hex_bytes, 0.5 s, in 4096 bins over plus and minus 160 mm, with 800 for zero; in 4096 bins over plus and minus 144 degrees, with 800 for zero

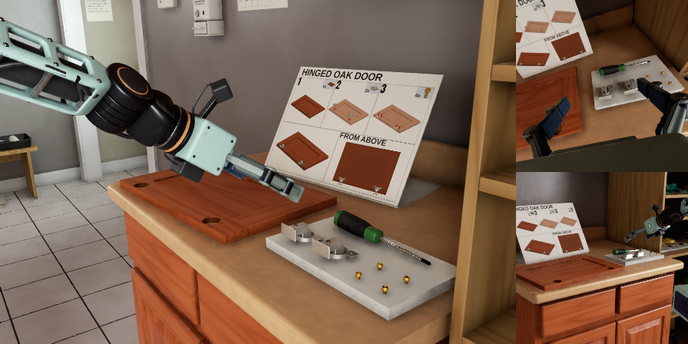R 13 242 732, 68 57 46, 57 -1 -82, 138. Base. Camera 378, -1 29 96, 100 3 0

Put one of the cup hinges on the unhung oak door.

7797DC96A7FB7FE80548D800800800
